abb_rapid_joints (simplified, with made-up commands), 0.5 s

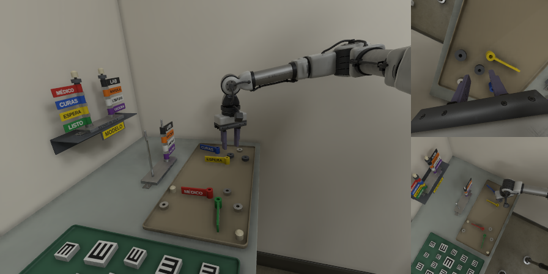R joints 54 93 -100 103 -89 80 -117, 742 -29 60, 0 0 -100, 25 97 0, 42. Torso joints 654. Camera 256 467 381, 73 -57 -38, -63 -78 -5
MoveAbsJ [54.1,92.7,-99.6,102.7,-89.5,79.9,-117.4], v10, fine, tool0;
g_MoveTo 41.8;
Set_torso [654.4];

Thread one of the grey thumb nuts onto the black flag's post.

MoveAbsJ [54.0,92.1,-100.5,102.5,-90.4,79.1,-117.4], v20, fine, tool0;
